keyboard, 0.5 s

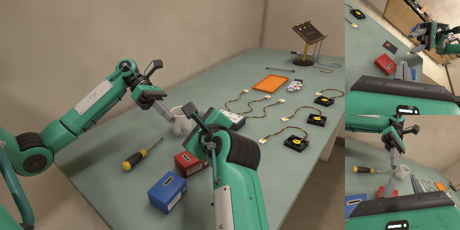R 25 321 492, -29 26 92, 66 -65 39, 46. L -37 339 560, 61 47 -63, -47 -42 -77, 1. Camera 1320, -4 51 86, 100 8 0

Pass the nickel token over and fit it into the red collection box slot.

R> d49 r6 s44 k14 e7 j14 L> d9 f18 s7 i16 e11 j7 x1
